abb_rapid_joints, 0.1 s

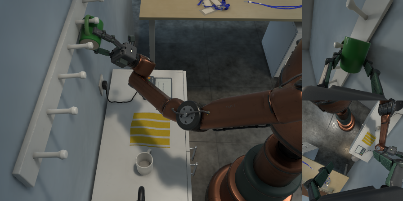R joints 128 34 -78 75 129 -102 73, 509 48 1621, 0 0 -100, 0 100 0, 138. L joints 39 30 -28 46 -95 -80 -134, 732 482 1411, 40 59 70, 61 39 -69, 76. Torso joints 691. Camera 15 833 2076, 44 -39 -81, -68 -73 -2
T_ROB_R: MoveAbsJ [128.1,33.9,-78.2,74.7,129.0,-102.3,72.7], vmax, fine, tool0;
T_ROB_R: g_MoveTo 138.0;
T_ROB_L: MoveAbsJ [39.4,29.9,-27.9,45.9,-95.4,-80.5,-134.4], vmax, fine, tool0;
T_ROB_L: g_MoveTo 75.8;
Set_torso [691.4];

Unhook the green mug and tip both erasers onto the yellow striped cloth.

T_ROB_R: MoveAbsJ [128.2,33.9,-78.2,74.8,129.1,-102.2,72.8], vmax, fine, tool0;
T_ROB_L: MoveAbsJ [38.1,30.4,-27.6,49.9,-95.1,-80.4,-137.2], vmax, fine, tool0;
T_ROB_L: g_MoveTo 60.2;
